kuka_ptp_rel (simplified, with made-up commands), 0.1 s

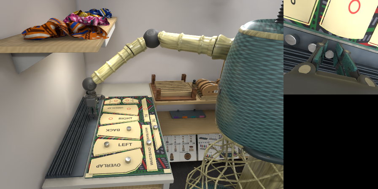R joints 95 17 48 65 -66 -57 22, 915 -110 809, 0 -1 -100, -31 95 -1, 26. Torso joints 719. Base. Camera 374 756 1490, 21 -86 -47, -97 -24 1

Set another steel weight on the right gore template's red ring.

PTP_REL {A1 0.54, A2 0.32, A3 0.29, A4 0.62, A5 -0.17, A6 -0.41, A7 0.27}
GRIP(17.6)
SET_torso({t1 -1.1})
